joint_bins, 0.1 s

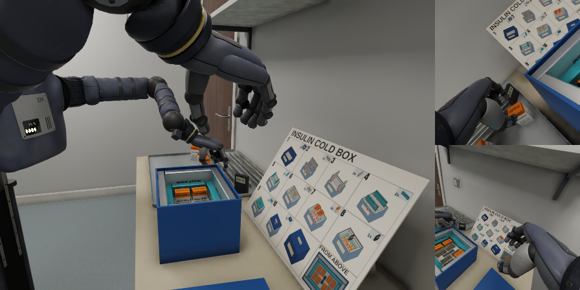R joints 94 35 -44 33 100 -89 -29, 684 -309 370, -5 47 -88, 78 57 26, 44, tips 15 17 124, 21 76 125, 4 76 125, -13 76 121, -27 79 109. L joints 93 45 -109 109 32 -65 92, 612 193 99, 24 3 -97, -96 -13 -24, 23, tips 15 -20 124, 16 -73 125, 7 -43 74, -10 -41 66, -22 -39 60. Torso joints 707. Base. Camera 723 -671 435, -12 95 -27, 99 13 2

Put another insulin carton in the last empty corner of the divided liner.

128 128 128 129 128 128 128 115 128 128 128 128 128 128 128 128 128 128 128 128 128 128 128 125 127 128 127 124 129 130 46 128 128 128 128 128 128 128 128 128 128 128 128 128 128 128 128 128 128 128
